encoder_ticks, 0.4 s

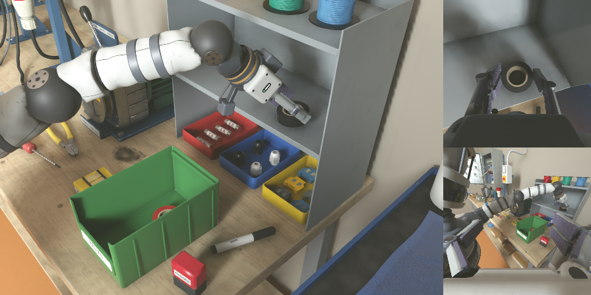R joints 145 70 81 116 3 -50 116, 288 -82 360, -8 99 -7, 99 9 5, 120. L joints 134 32 66 33 -91 -64 28, 660 468 231, 63 34 -70, 47 -88 0, 61. Torso joints 414. Camera 559 -236 677, -4 79 -62, 100 5 0
3698,2841,2974,3365,2078,1475,3372,120,3570,2417,2795,2421,1017,1317,2369,61,414

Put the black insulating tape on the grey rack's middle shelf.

3698,2841,2974,3365,2079,1475,3372,120,3567,2416,2794,2418,1018,1320,2368,80,414
